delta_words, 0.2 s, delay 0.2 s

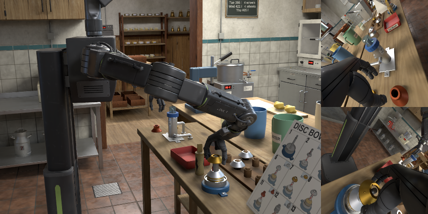R 179 438 1097, 0 100 0, -62 0 78, 54, tips 12 5 104, 20 72 105, 5 71 105, -8 35 50, -18 34 45. L -31 424 1778, 0 100 0, -78 0 62, 44, tips 13 -11 105, 20 -68 106, 5 -68 105, -9 -34 56, -18 -33 50. Base. Camera 546, 0 23 97, 100 2 0

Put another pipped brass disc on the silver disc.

R down 12 tipaway 1 close 3t500502500i500501500m500498500r500500503l500499502 L right 0 open 1t500500500i500500500m500500500r500500500l500500500 B500500500
